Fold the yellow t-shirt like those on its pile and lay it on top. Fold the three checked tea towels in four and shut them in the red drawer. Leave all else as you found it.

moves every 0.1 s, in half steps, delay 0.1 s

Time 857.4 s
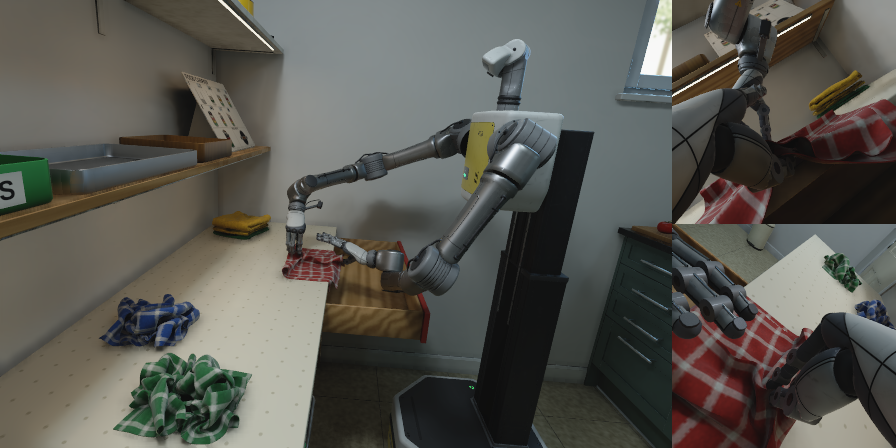C515 R469618574499600496500496400000t517543634i526554636m502552634r489550631e541543640 L504627576431567528562574475091t520445630i530342602m505334610r481344605e567588472

Rt505536481 Li499509510m502514513r506513512
Rt505536481 Li500513511m502515512r504514510
Rt505536481 Li502514511m502515511r502515509
Rt505536481 Li507515510m503516509r499515509
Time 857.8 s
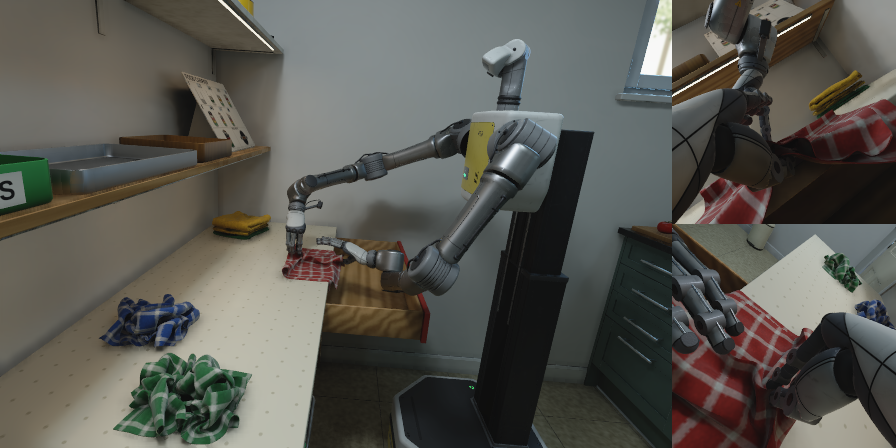C515 R469618574499600496500496400000t517543634i526554636m502552634r489550631e541543640 L504627576431567528562574475076t520445630i528355616m507350625r487359619e567588472

Rt505536481 Li507516508m502517508r499516507
Rt505536481 Li504516507m500517507r499516506
Rt505536481 Li500516506m499517506r500516505
Rt505536481 Li498516505m499518505r501517504
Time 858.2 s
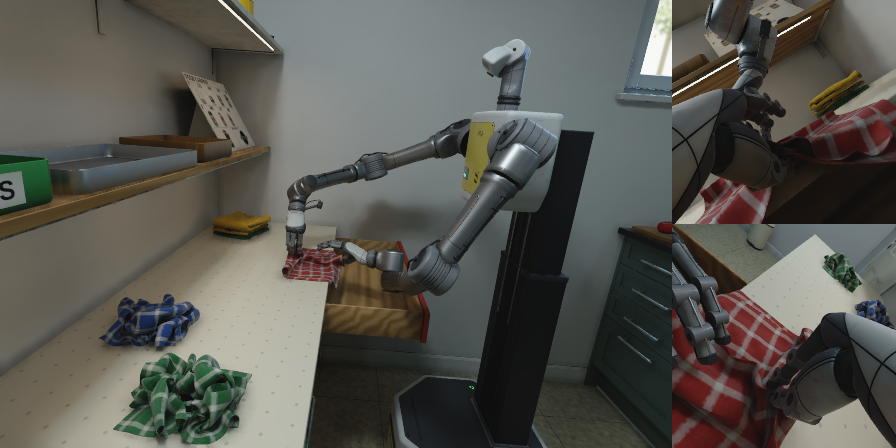C515 R469618574499600496500496400000t517543634i526554636m502552634r489550631e541543640 L504627576431567528562574475055t520445630i536377628m509372637r486380630e567588472

Rt505536481 Li497516504m500518503r501517503
Rt505536481 Li497516503m500518502r501517502
Rt505536481 Li497516502m499518501r501517501
Rt505536481 Li497516501m499518500r501516500
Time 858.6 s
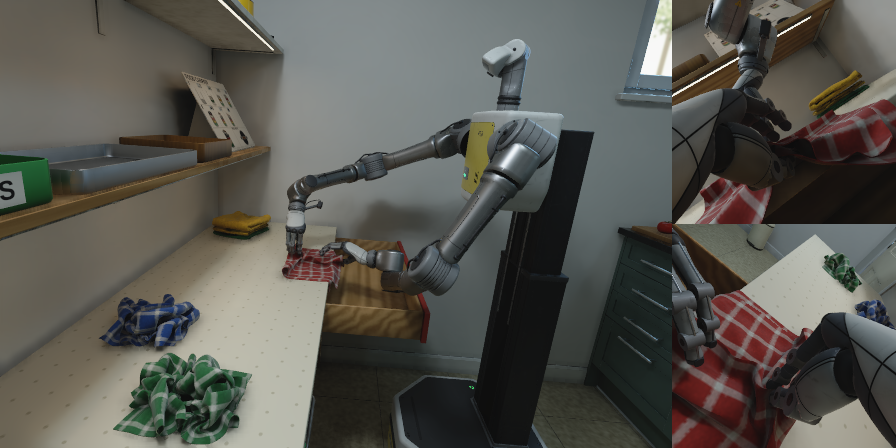C515 R469618574499600496500496400000t517543634i526554636m502552634r489550631e541543640 L504627576431567528562574475033t520445630i532398634m509395642r487402634e567588472

Rt505536481 Li497516500m499518499r500515499
Rt505536481 Li497515499m499517497r500514499
Rt505536481 Li498513499m499517497r500513499
Rt505536481 Li498512499m499517496r501512499
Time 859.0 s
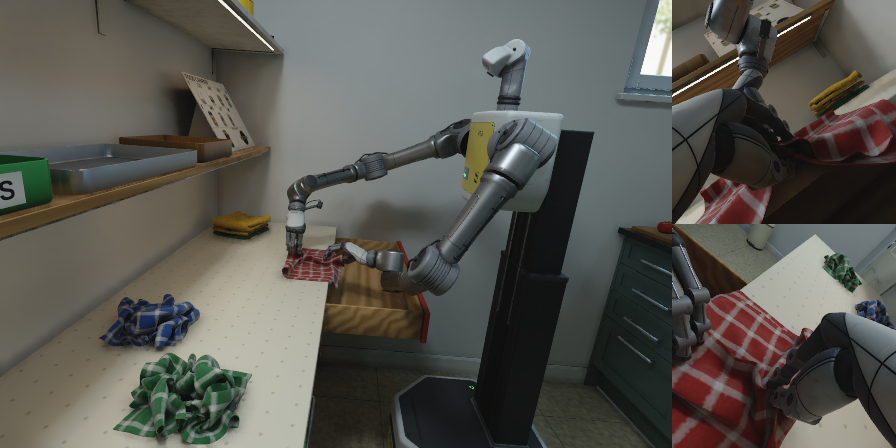C515 R469618574499600496500496400000t517543634i526554636m502552634r489550631e541543640 L504627576431567528562574475010t520445630i529418635m507419641r488422634e567588472

Rt505536481 Li498511499m499516495r501512498
Rt505536481 Li498511498m500516493r501510498
Rt505536481 Li498512498m500515493
Rt505536481 Lt501497498i498512497m499515493r500503499
